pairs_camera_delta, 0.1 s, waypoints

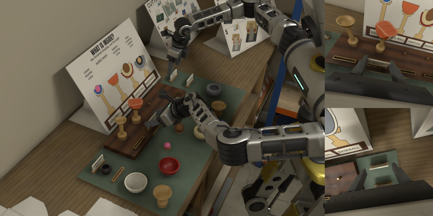R 51 -179 1623, -15 70 70, 46 -58 68, 72. L -35 39 1362, -68 26 68, 46 -58 67, 59. Base. Camera 992, 0 -76 -65

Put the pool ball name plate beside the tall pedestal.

R: position x=+0 y=+2 z=+1 rotation rx=+0.3 ry=-0.1 rz=+0.2 | L: position x=+0 y=+0 z=+0 rotation rx=+1.0 ry=+0.3 rz=-0.4 grip=-6 | base forward=+0 left=+0 turn_left=+0.0
